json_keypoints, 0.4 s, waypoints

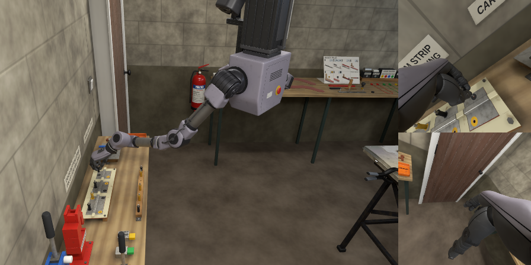R 454 -396 1216, 0 0 -100, 100 0 0, 96, tips 15 -12 123, 26 105 124, 5 106 125, -16 106 122, -40 102 103. L 589 530 921, 9 9 -99, -70 -70 -13, 1, tips 16 -39 124, 21 -53 124, 5 -56 126, -12 -43 56, -28 -40 50. Base. Camera -654 1324 1892, 53 -71 -46, -78 -62 5
{"right": {"points": [454.2, -395.8, 1336.3, 396.2, -395.8, 1216.3, 512.2, -395.9, 1216.3], "thumb": [15.0, -12.1, 123.1], "index": [25.9, 105.4, 124.4], "middle": [5.0, 106.3, 125.3], "ring": [-16.1, 106.2, 121.7], "little": [-39.7, 102.0, 103.2]}, "left": {"points": [578.6, 519.8, 1040.4, 581.9, 523.1, 920.0, 596.6, 537.9, 922.7], "thumb": [15.5, -38.6, 123.7], "index": [21.0, -53.2, 124.3], "middle": [5.0, -56.0, 125.5], "ring": [-11.8, -42.6, 55.6], "little": [-27.8, -40.4, 50.4]}, "base": [0.0, 0.0, 0.000]}

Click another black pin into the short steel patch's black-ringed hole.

{"left": {"points": [586.1, 516.5, 1032.4, 583.4, 523.1, 912.2, 597.4, 537.2, 914.3], "thumb": [17.3, -60.1, 114.5], "index": [19.9, -45.8, 121.1], "middle": [5.0, -40.1, 116.7], "ring": [-11.6, -42.2, 55.9], "little": [-27.5, -40.0, 50.8]}, "base": [-0.1, 0.2, 0.000]}
